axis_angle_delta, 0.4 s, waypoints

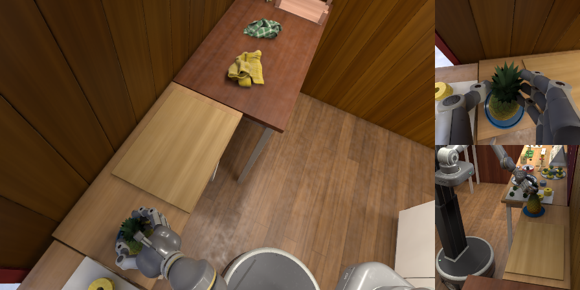R 641 225 217, 79 4 -61, 5 -100 0, 59, tips 0 -45 176, 30 31 178, 0 37 178, -30 28 178. Camera 458 226 952, 23 -43 -87, -76 -64 12

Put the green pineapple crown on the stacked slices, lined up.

position: 0.0 0.0 0.1; gripper: 7.2; thumb: 0.0 -0.8 0.0; index: 0.0 1.1 0.0; middle: 0.0 0.8 0.0; ring: 0.0 1.2 0.0
